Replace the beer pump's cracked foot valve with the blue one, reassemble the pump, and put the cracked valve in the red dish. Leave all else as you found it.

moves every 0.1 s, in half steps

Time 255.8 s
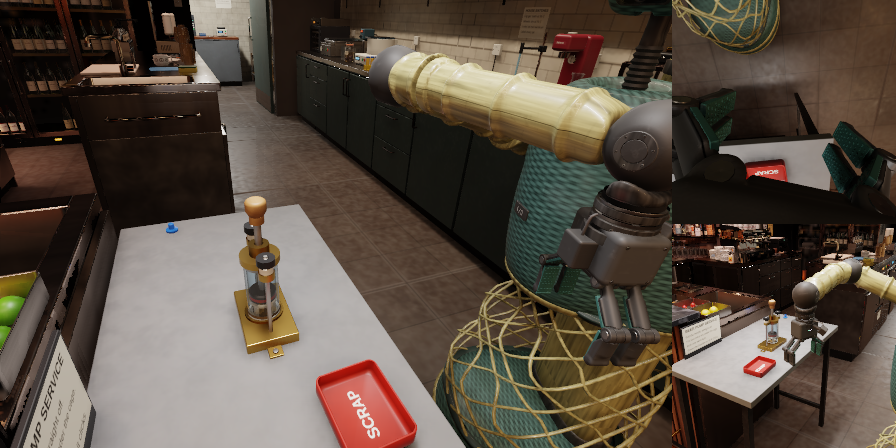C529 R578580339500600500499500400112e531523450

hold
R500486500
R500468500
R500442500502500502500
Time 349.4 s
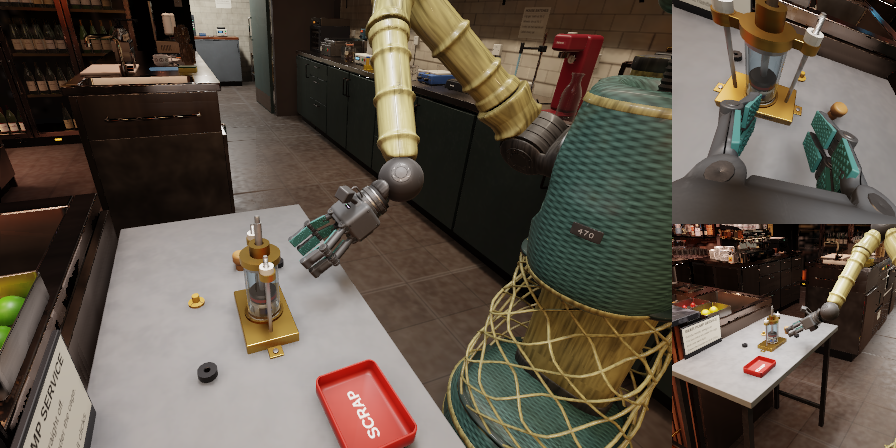C529 R488598403426560471463500593066e533477501

R488506552517500455500e563442526
R486506548517500457500e564438490
R485506540517502463500e561440460
R483504529513502468500e543458457
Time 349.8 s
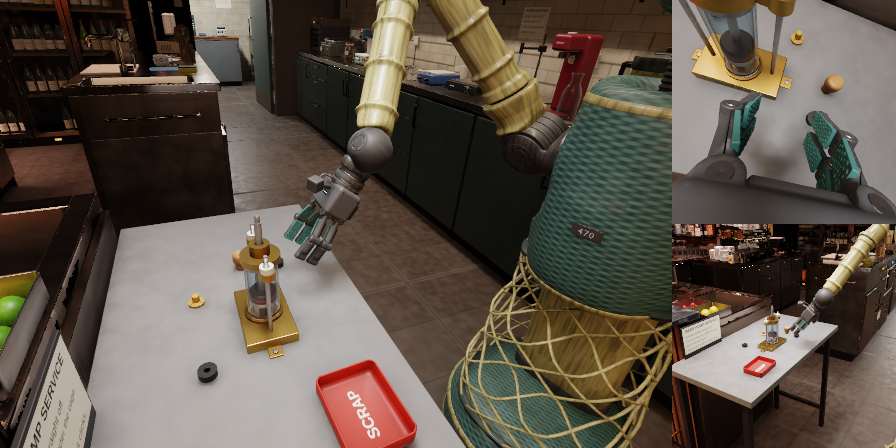C529 R485600413447582479463500593066e546465501

R481506525513502470500e512490488
R477512527513502468514e475526531
R473520529515500464500e444558558
R469524529517500459500
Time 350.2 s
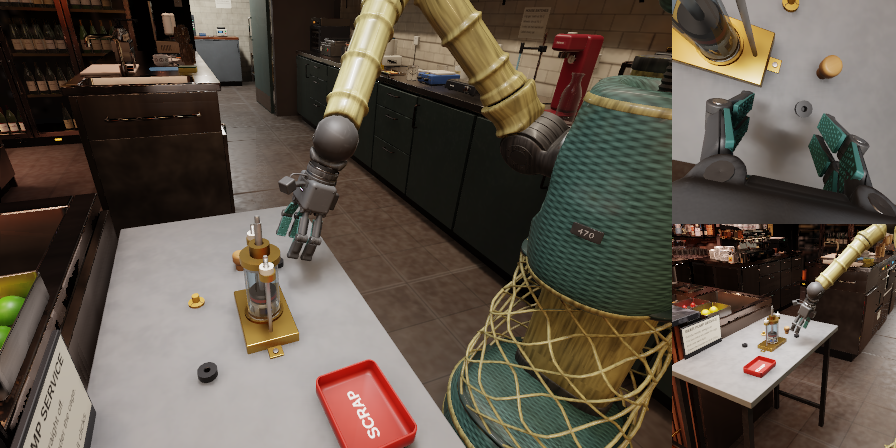C529 R480602418465593487464499593081e542469506

R465526523517500455500
R461528519517500457500
R464526513513500464500
R470522509509500476500
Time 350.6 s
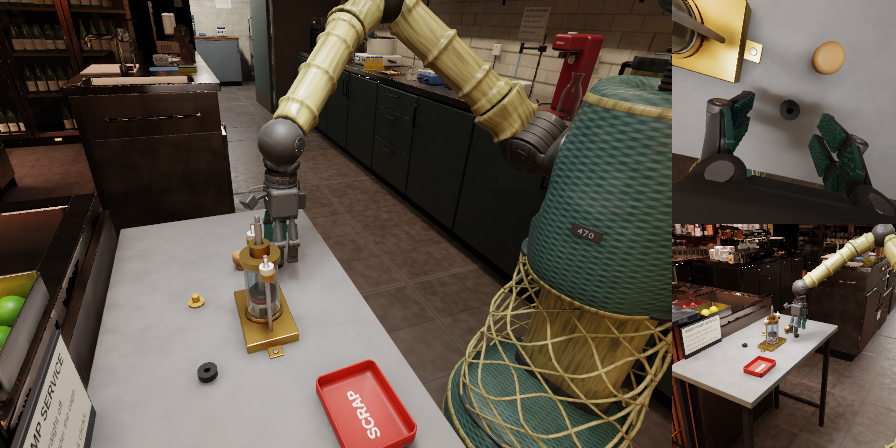C529 R471609423498600499464500593080e527486511

R484512505
hold
hold
R502498498500500500500
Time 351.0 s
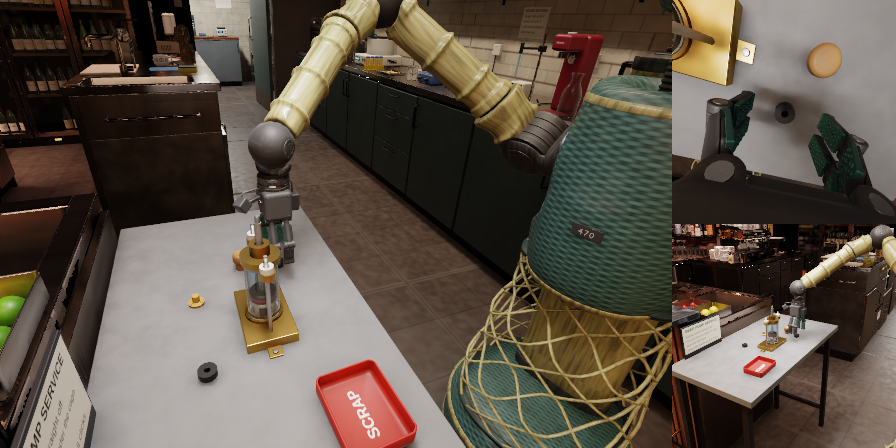C529 R470610423500600500464500593080e525489510

hold
R500502500500500500462
R500512500
R500524500
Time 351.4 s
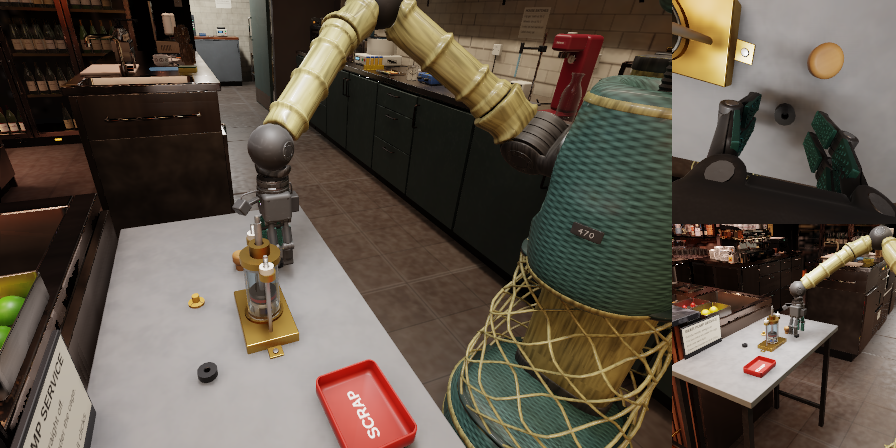C529 R470611423500600500464500593055e525490510

R500530500
R502526500
R502514500
R502504500500500500460
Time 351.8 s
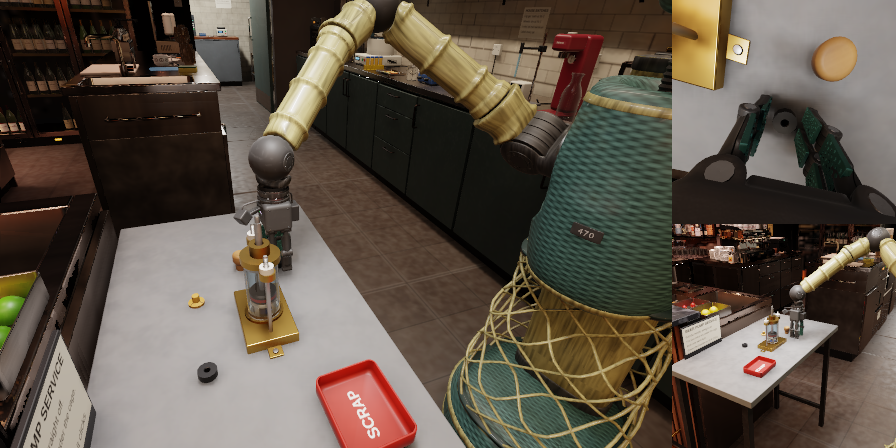C529 R470616423500600500464500593042e523491508

R500502500500500500460
R500502498500500500462
hold
hold
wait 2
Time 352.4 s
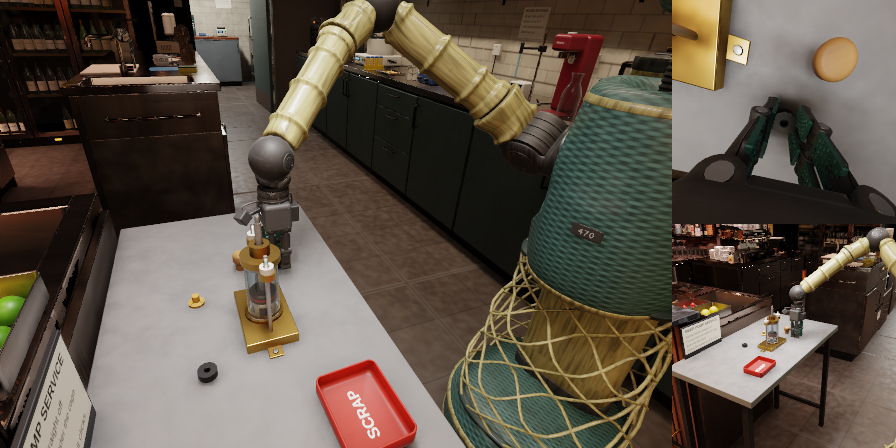C529 R470616423500600500464500593025e523492508

R502480500500498500500
R502456500500494500500
R500424500500490500500
R500404500500486500500e525478531
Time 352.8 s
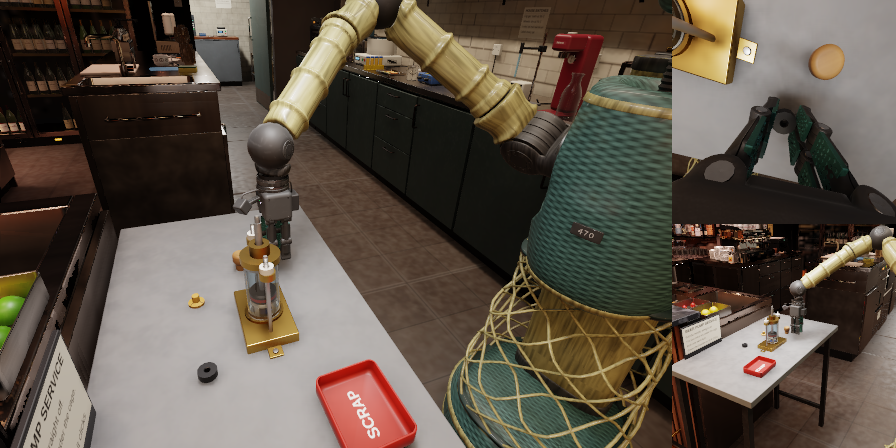C529 R470607423500600500460500592025e526489511

R502396498500484500500e527478531
R502396498502484500500e525478525
R500396492502484500500
R497398480500482500500
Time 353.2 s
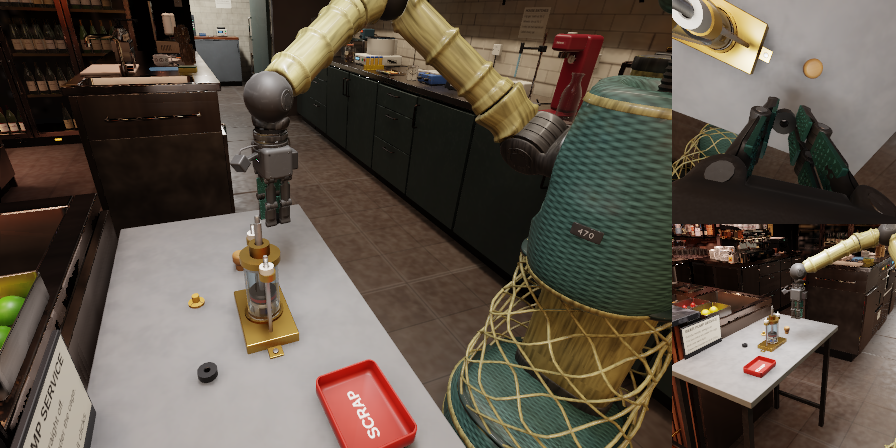C529 R470585423500600500449500586025e531484517

R495412456500482500500
R492432432502484500500
R491464412502484500500
R491486406500484500500
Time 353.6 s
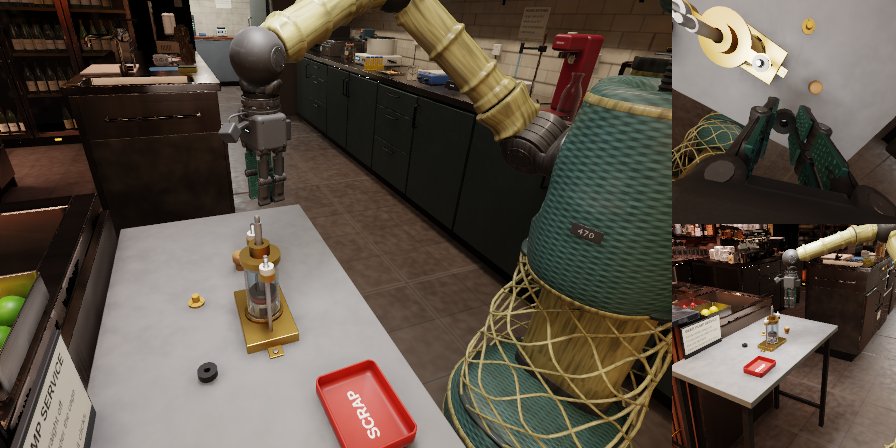C529 R468570410500600500438500579025e531480507

R492500426498488500500
R494504450498494500500
R497504474
hold
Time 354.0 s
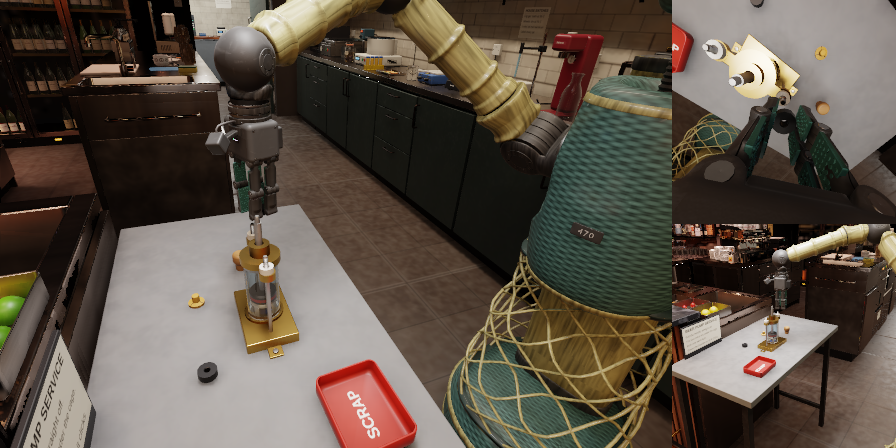C529 R467570398500600500434500575025e529481496

hold
hold
hold
hold
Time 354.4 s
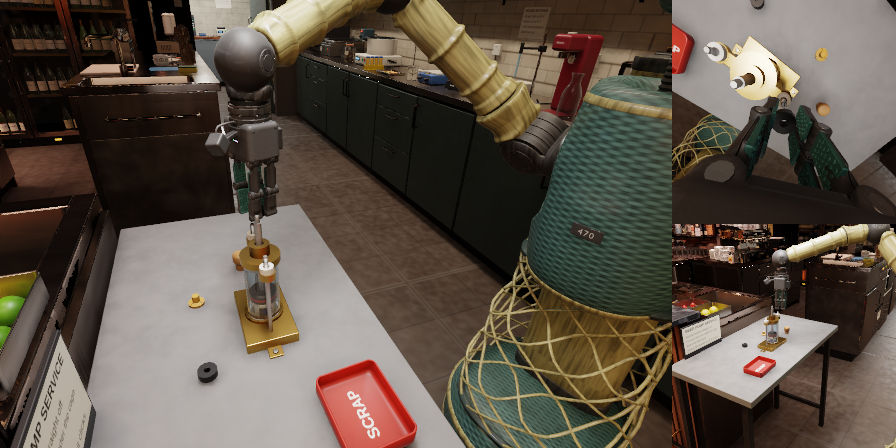C529 R467570398500600500434500575025e529481496

R494498490
R491500482
R491508480
R494514486
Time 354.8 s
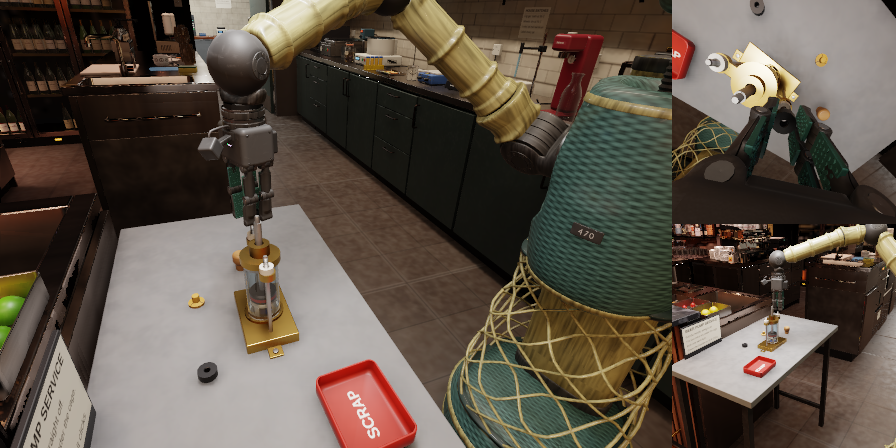C529 R465572395500600500434500575025e528482493

R496516494
R500520498
R502522500
R500528500
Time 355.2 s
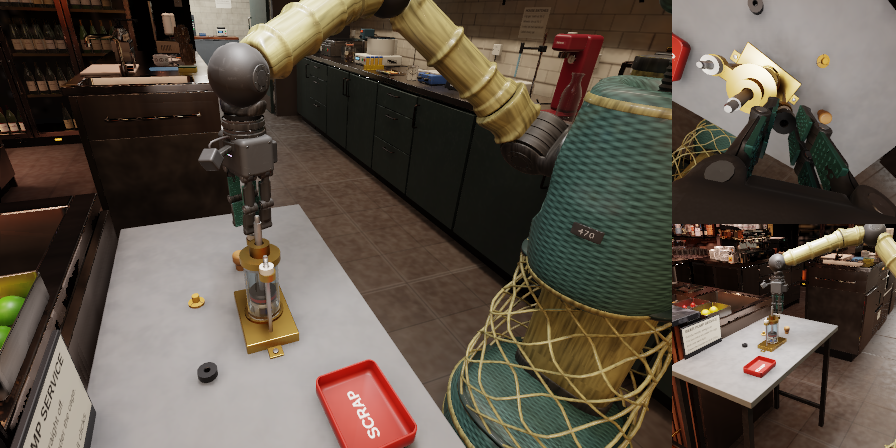C529 R465576394500600500434500575025e526483492

hold
R500504498
hold
hold
R500502498500534500500
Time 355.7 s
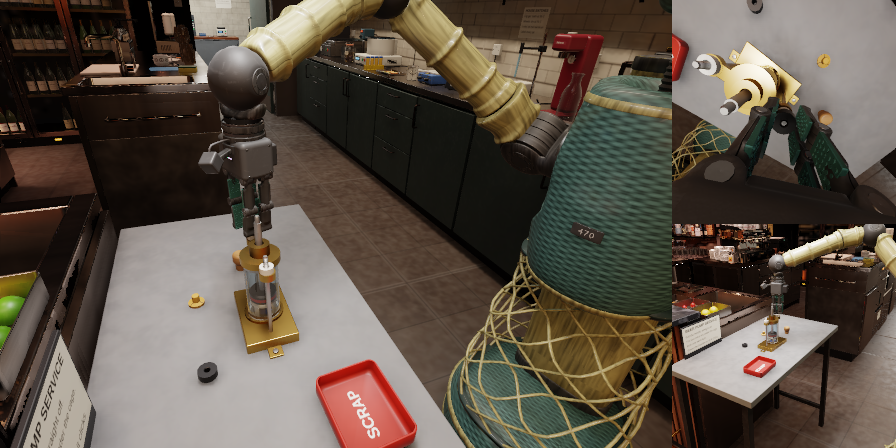C529 R465576394500600500434500575025e526484492

R500502498500564500510
R500500498500552502500
R500498500500526502500
R500494508
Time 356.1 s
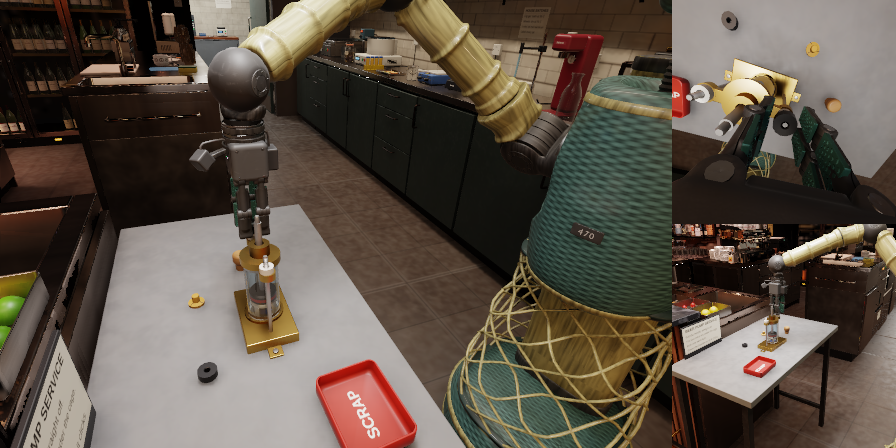C529 R465577394500600500463500593035e529480488

R494496512
R476500501
R462500487
R471500477
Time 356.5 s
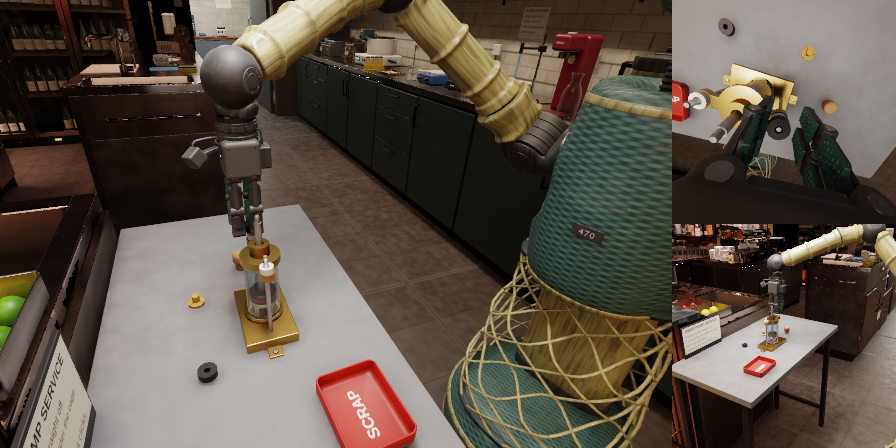C529 R461576394500600500463500593036e528482487

R497500478
R528498491
R548496508e513484526
R556496516
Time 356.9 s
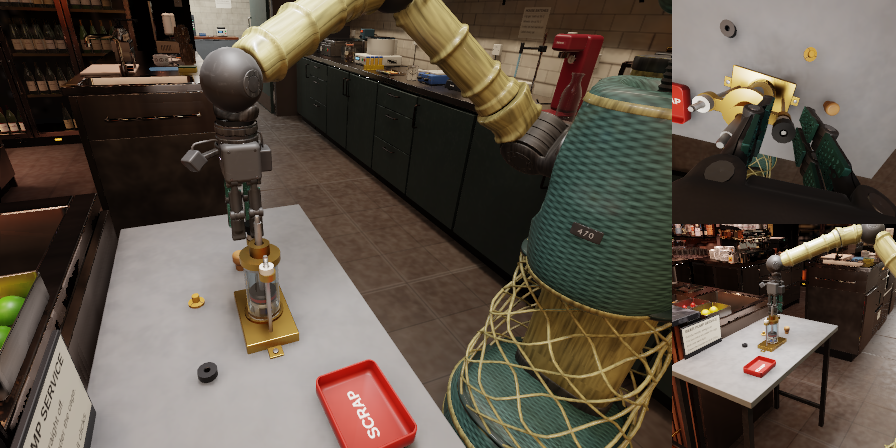C529 R464577393499600500463500593035e529480487

R553496518
R531498519500500498500
R505498518
R474500507
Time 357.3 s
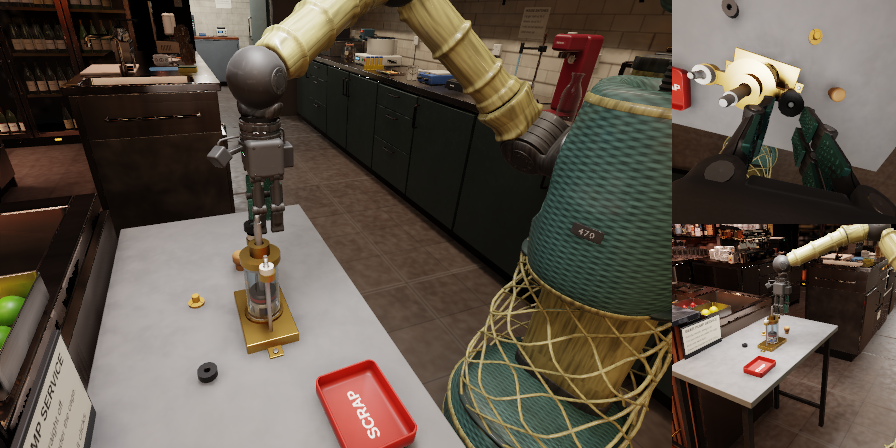C529 R470576397499600500463500593035e531478493

R454500493
R447500482
R451500480
R471500479
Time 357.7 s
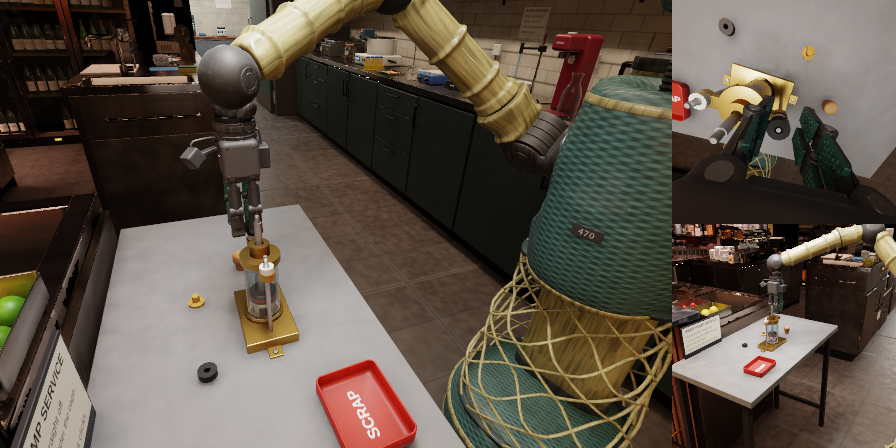C529 R461576394501600500463500593035e527482487

R497500480
R528500491
R548498508
R557498518
